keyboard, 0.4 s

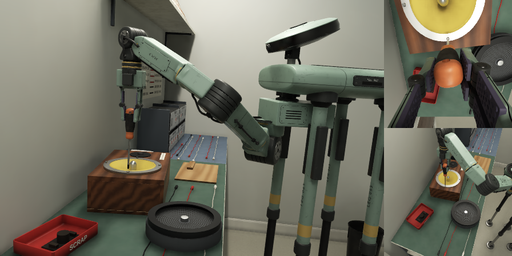R -195 135 1060, 0 100 0, 99 0 -12, 31. Base. Camera 462, 1 15 99, 100 -7 0

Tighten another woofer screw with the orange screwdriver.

> a7 r2 w9 q18 x31
